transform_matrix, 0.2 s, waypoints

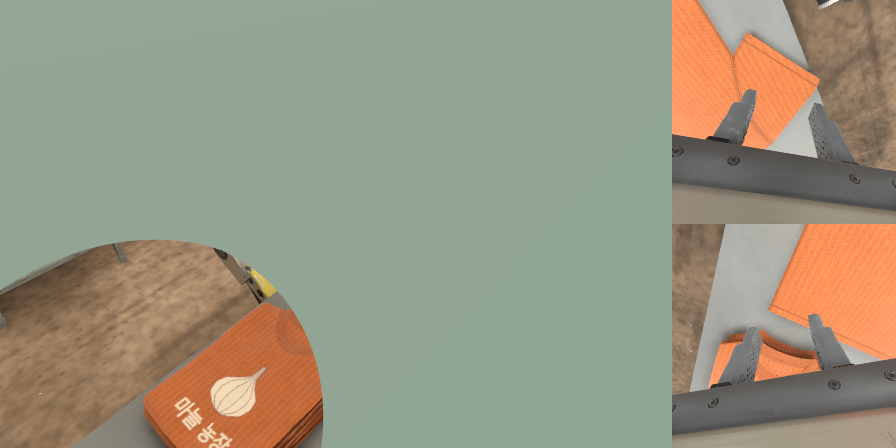R 468 -212 188, 0 0 -100, 78 62 0, 50. L 376 201 174, 0 0 -100, -78 62 0, 56. Base. Camera 1041 -764 750, -58 60 -56, 75 66 -8
right matrix: -0.625 0.781 -0.001 0.468 0.781 0.625 0.000 -0.212 0.001 -0.001 -1.000 0.188; gripper: 0.050
left matrix: -0.625 -0.781 0.001 0.376 -0.781 0.625 -0.002 0.201 0.001 -0.002 -1.000 0.174; gripper: 0.056
base: 0.000 0.000 0.000

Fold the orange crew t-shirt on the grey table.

right matrix: -0.510 0.860 -0.001 0.471 0.860 0.510 0.001 -0.220 0.001 -0.001 -1.000 0.162
left matrix: -0.518 -0.856 0.001 0.376 -0.856 0.518 -0.002 0.207 0.001 -0.002 -1.000 0.151
